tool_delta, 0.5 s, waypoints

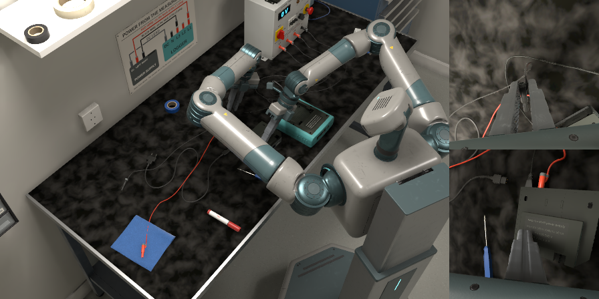R 111 1441 1229, -44 85 -28, 57 51 65, 0. L -9 1428 1393, -26 96 -7, 94 27 22, 15. Base. Camera 1501, -2 77 63, 100 3 0

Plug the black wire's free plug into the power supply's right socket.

R499505510499500500500 L441543497505490469485 B500500500
